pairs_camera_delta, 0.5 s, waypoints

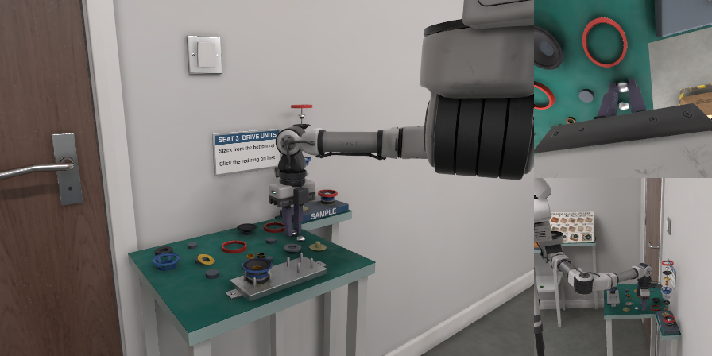R 65 129 957, 2 97 23, 83 -14 53, 20. Base. Camera 354, -2 -98 -22

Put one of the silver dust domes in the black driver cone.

position x=-21 y=-37 z=-60 rotation rx=-0.3 ry=-0.3 rz=+0.4 grip=-2 | base forward=+0 left=+0 turn_left=+0.0
